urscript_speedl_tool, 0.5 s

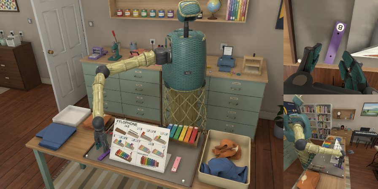R -347 1184 1368, 0 100 1, 83 1 -56, 59. Base. Camera 1266, -2 48 88, 100 5 0

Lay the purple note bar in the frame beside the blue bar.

speedl(in_tool([0.001, 0.011, 0.020, 0.00, 0.00, 0.00]), a=5)
rq_move(120)
set_base([0.000, 0.000, 0.000])
